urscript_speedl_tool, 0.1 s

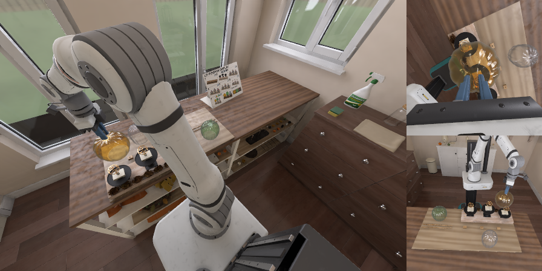R -413 430 377, 0 100 0, -25 0 97, 17. Base. Head -40 49. Camera 791, 0 76 66, 100 0 0

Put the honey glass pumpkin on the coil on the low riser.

speedl(in_tool([0.148, -0.072, 0.046, 0.00, -0.02, -0.76]), a=5)
rq_move(236)
set_base([0.000, 0.000, 0.00])
set_head([0.00, 0.00])
